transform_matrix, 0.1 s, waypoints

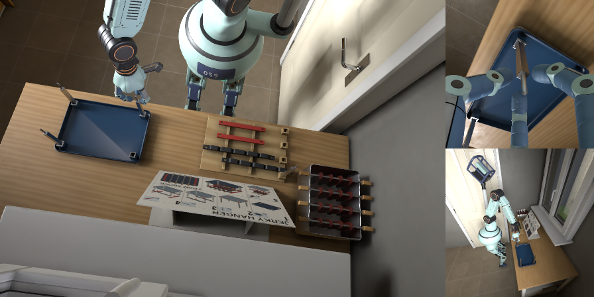R 282 -243 164, 5 0 -100, 100 2 5, 25, tips 0 -17 146, 20 12 147, -18 10 146. Base. Camera 689 14 993, -32 6 -95, -14 99 10
matrix: -0.019 0.999 0.047 0.282 1.000 0.019 -0.004 -0.243 -0.004 0.047 -0.999 0.164; gripper: 0.025; thumb: 0.000 -0.017 0.146; index: 0.020 0.012 0.147; middle: -0.018 0.010 0.146
base: 0.000 0.000 0.000

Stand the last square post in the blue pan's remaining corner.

matrix: -0.017 0.999 0.046 0.287 1.000 0.017 -0.002 -0.226 -0.003 0.046 -0.999 0.206; gripper: 0.037; thumb: 0.000 -0.026 0.147; index: 0.023 0.013 0.147; middle: -0.023 0.013 0.146
base: -0.001 0.000 0.000
